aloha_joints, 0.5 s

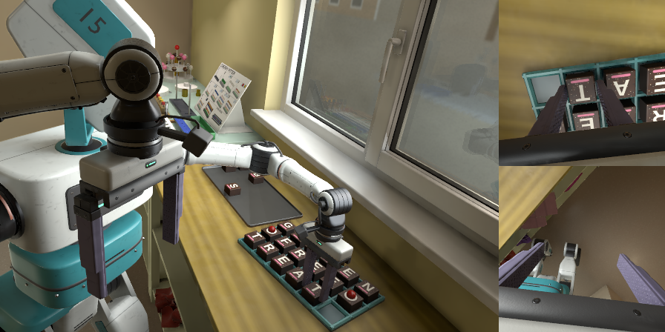R joints 155 28 -125 83 -37 102 -137, 401 -182 369, 0 0 -100, 0 -100 0, 128. L joints 83 44 -80 78 -96 94 -81, 546 292 37, 0 -1 -100, -91 41 0, 51. Torso joints 276. Base. Camera 717 -503 726, -41 81 -42, 87 49 10
[1.448, 0.767, -1.388, 1.363, -1.673, 1.643, -1.413, 0.40, 2.707, 0.484, -2.181, 1.449, -0.641, 1.774, -2.396, 1.00, 0.276, 0.000, 0.000, 0.000]

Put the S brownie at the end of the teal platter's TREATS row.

[1.510, 0.850, -1.350, 1.459, -1.625, 1.736, -1.321, 0.44, 2.708, 0.483, -2.181, 1.449, -0.641, 1.774, -2.396, 1.00, 0.276, 0.000, 0.000, 0.000]
